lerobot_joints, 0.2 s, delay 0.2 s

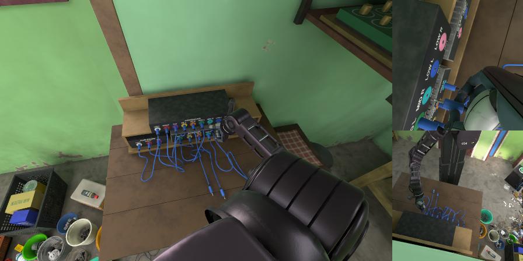R joints -15 36 17 104 40 -71 140, 403 -389 135, 78 34 -52, -34 -47 -82, 2, tips 14 27 91, 16 48 93, 6 37 55, -8 35 49, -18 35 44. Torso joints 893. Base. Head -41 54. Camera 105 -51 745, 45 -38 -81, -65 -76 0
{"j1.pos": -15.2, "j2.pos": 36.5, "j3.pos": 16.5, "j4.pos": 103.8, "j5.pos": 40.3, "j6.pos": -70.8, "j7.pos": 139.6, "grip.pos": 3, "thumb_x.pos": 13.9, "thumb_y.pos": 27.4, "thumb_z.pos": 90.7, "index_x.pos": 15.8, "index_y.pos": 47.5, "index_z.pos": 92.5, "middle_x.pos": 5.5, "middle_y.pos": 37.2, "middle_z.pos": 55.4, "ring_x.pos": -8.3, "ring_y.pos": 35.5, "ring_z.pos": 49.2, "little_x.pos": -17.8, "little_y.pos": 34.6, "little_z.pos": 44.4, "t1.pos": 892.8, "forward.pos": 0.0, "left.pos": 0.0, "turn_left.pos": 0.0, "pan.pos": -40.7, "tilt.pos": 53.9}

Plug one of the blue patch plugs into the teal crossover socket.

{"j1.pos": -15.2, "j2.pos": 36.5, "j3.pos": 16.5, "j4.pos": 103.8, "j5.pos": 40.3, "j6.pos": -70.8, "j7.pos": 139.7, "grip.pos": 0, "thumb_x.pos": 14.9, "thumb_y.pos": 33.9, "thumb_z.pos": 87.7, "index_x.pos": 16.8, "index_y.pos": 41.6, "index_z.pos": 88.6, "middle_x.pos": 5.5, "middle_y.pos": 37.1, "middle_z.pos": 53.8, "ring_x.pos": -8.3, "ring_y.pos": 36.0, "ring_z.pos": 47.6, "little_x.pos": -18.0, "little_y.pos": 34.5, "little_z.pos": 43.7, "t1.pos": 892.8, "forward.pos": 0.0, "left.pos": 0.0, "turn_left.pos": 0.0, "pan.pos": -40.7, "tilt.pos": 53.8}
